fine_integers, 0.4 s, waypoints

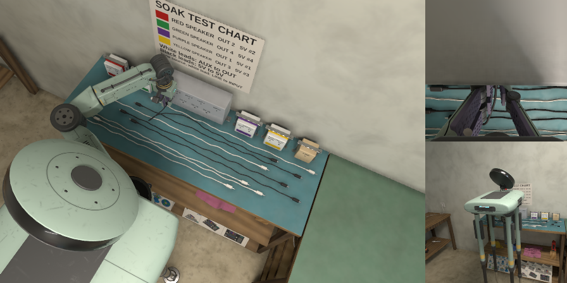R 693 154 64, 4 0 -100, 2 -100 0, 10. Base. Camera 87 -270 1225, 41 13 -90, 44 -90 7
69349,15440,6414,-31375,-353,-701,971,0,0,0

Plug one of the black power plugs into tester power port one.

70439,15416,6504,-31366,-364,-724,0,-5,14,0
